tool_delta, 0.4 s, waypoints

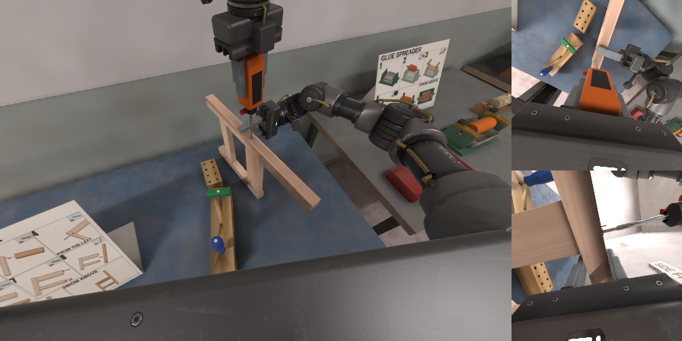R -36 385 392, -80 0 -60, 0 -100 0, 36. L -11 212 356, 0 100 1, 74 0 67, 42. Base. Camera 658, 0 83 56, 100 0 0

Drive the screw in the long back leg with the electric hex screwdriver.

R500500500500502501490 L500501506501500503490 B500500500
